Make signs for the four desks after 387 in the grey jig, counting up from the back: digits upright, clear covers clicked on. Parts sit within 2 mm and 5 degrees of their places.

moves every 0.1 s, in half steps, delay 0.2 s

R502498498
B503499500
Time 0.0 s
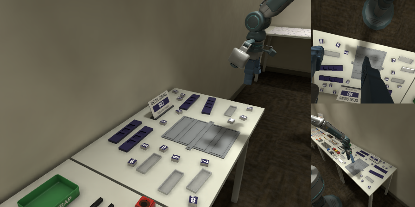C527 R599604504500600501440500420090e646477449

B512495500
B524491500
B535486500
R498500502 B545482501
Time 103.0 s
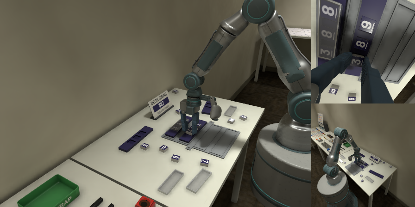C527 R543667504502599489585492448030e592525489

R506500501
R506500501
R506498501500500498500
R504500501500500492500
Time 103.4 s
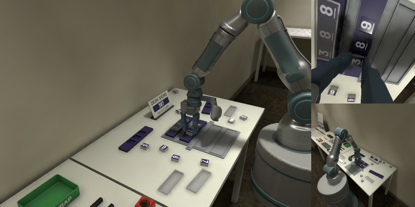C527 R544668504502599489585492448030e592525489

R502502500503500487500
R500502500503500487500
R498502500502500491500
hold
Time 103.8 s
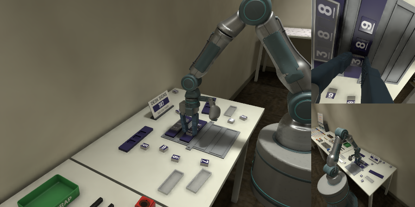C527 R543668504510599491584487448030e589527489

R502500500502500498500
hold
hold
R502498500498500500518
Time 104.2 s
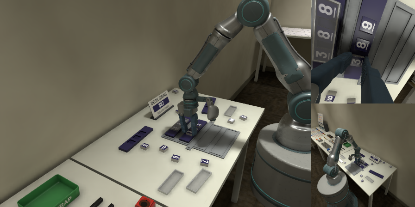C527 R543668504512599492584486447030e588528489

hold
hold
hold
hold
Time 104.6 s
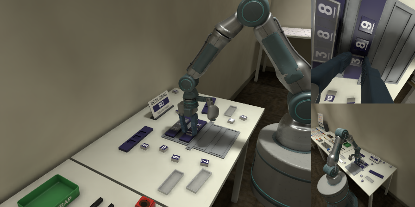C527 R543668504511599491584486447048e588528489

R502498500
hold
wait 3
R504486499
R503474495
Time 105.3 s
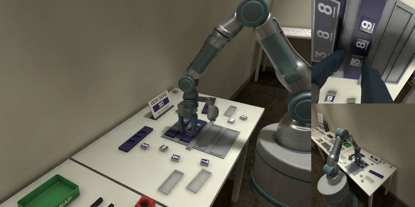C527 R543669504512599491584485447048e588528489

R499458484
R493448467
R480446435502500502500
R471454402
